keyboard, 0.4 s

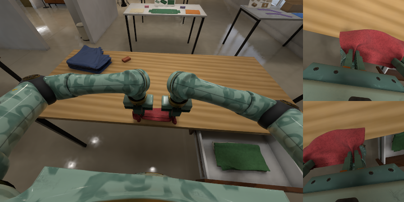R 96 442 256, 1 100 8, 100 -1 -7, 8. L -48 441 266, 1 100 8, 100 0 -7, 8. Base. Camera 1421, 0 80 60, 100 0 0

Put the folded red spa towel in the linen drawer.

R> x4 L> x4 B 0 -3 0.0
